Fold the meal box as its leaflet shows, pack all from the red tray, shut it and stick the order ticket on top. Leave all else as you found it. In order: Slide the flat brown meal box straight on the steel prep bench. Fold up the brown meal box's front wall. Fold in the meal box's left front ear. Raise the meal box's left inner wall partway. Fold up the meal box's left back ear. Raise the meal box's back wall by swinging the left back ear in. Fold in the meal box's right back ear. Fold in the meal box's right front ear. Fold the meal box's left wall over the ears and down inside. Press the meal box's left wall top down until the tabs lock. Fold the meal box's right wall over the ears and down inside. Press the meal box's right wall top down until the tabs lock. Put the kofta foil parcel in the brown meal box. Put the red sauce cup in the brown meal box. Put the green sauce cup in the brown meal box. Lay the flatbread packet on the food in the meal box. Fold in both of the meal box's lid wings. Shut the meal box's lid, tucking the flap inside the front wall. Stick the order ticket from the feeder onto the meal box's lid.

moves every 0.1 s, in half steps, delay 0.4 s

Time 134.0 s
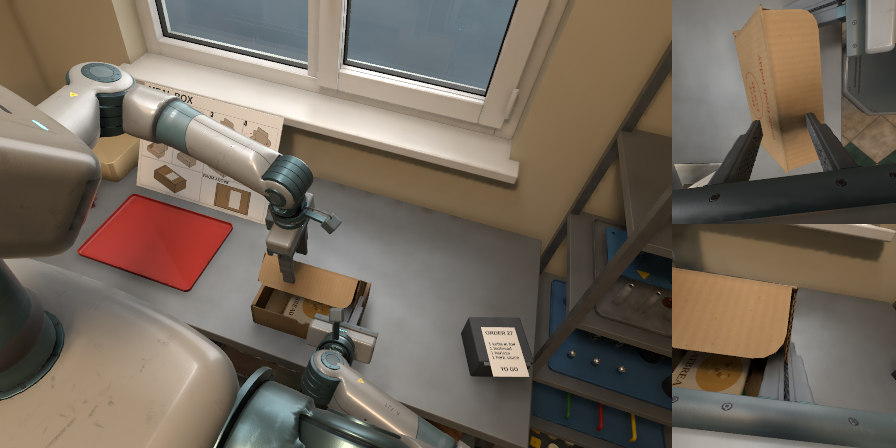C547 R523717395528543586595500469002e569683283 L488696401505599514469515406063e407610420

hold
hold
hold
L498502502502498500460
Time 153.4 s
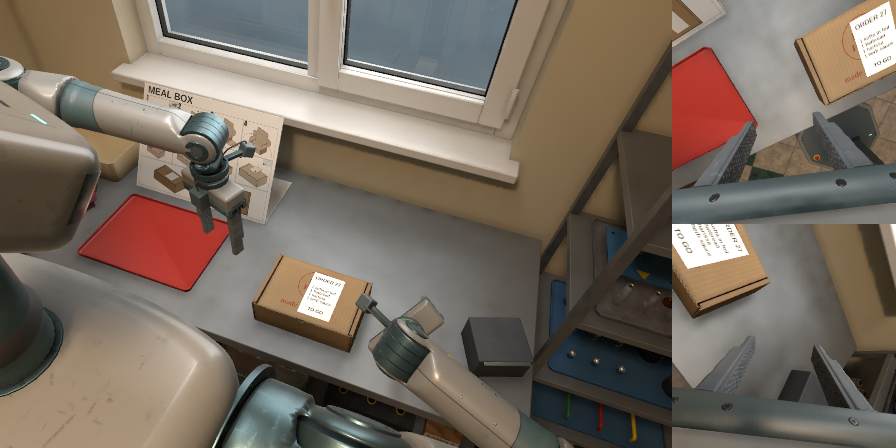C547 R547701376523571567573442536080e592659273 L449691413500600499578500437080e365608418

done
